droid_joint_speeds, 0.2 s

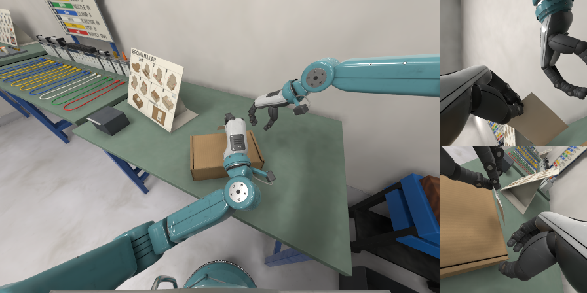R joints 121 40 -119 93 112 -37 -10, 576 -143 959, 0 0 -100, 60 80 1, 30, tips 15 24 124, 21 69 125, 4 69 125. L joints 35 -4 -64 106 107 77 -117, 524 -35 1001, 89 13 -44, -43 -6 -90, 0, tips 15 -43 123, 21 -51 126, 3 -51 125. Torso joints 250. Base. Head 0 49. Camera 170 0 1301, 66 0 -75, 0 -100 0

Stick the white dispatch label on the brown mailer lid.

[0.00, 0.01, 0.00, 0.01, 0.00, 0.00, 0.00, 0.69, 0.000, 0.000, 0.000, 0.000, 0.000, 0.000, 0.000, 0.000, 0.000, -0.01, 0.00, -0.02, -0.02, -0.02, 0.00, 0.03, 1.00, 0.000, 0.000, 0.000, 0.000, 0.000, 0.000, 0.000, 0.000, 0.000, 0.000, 0.000, 0.000, 0.00, 0.00, 0.00]
